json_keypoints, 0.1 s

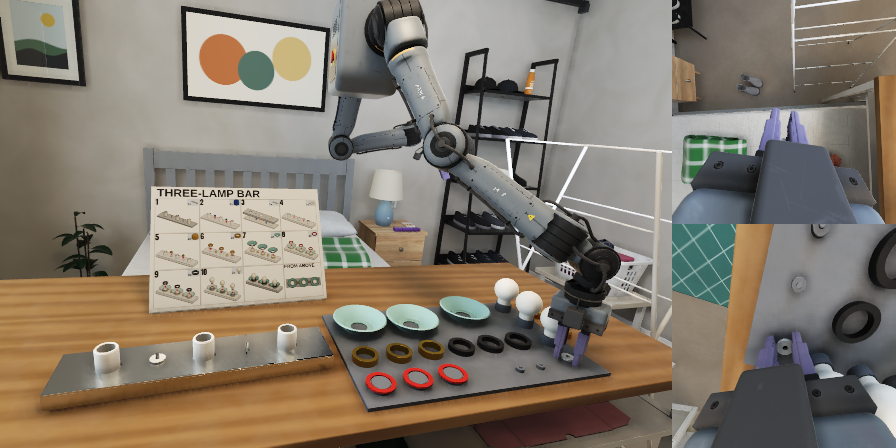R 388 -600 24, 0 0 -100, -64 77 0, 24. L 438 301 271, 48 13 -87, -4 -98 -17, 14. Base. Camera -189 -1232 446, 12 96 -26, 99 -10 8
{"right": {"points": [387.8, -599.6, 144.0, 401.8, -616.3, 24.0, 373.9, -582.8, 24.0]}, "left": {"points": [380.7, 285.9, 375.4, 437.0, 284.4, 268.1, 438.5, 317.9, 273.8]}, "base": [0.0, 0.0, 0.000]}

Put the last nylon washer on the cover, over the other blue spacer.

{"right": {"points": [387.4, -598.8, 164.0, 400.1, -613.9, 44.0, 374.7, -583.4, 44.0]}, "left": {"points": [380.6, 285.9, 375.4, 436.9, 284.4, 268.1, 438.4, 317.9, 273.8]}, "base": [-0.2, 0.0, 0.000]}
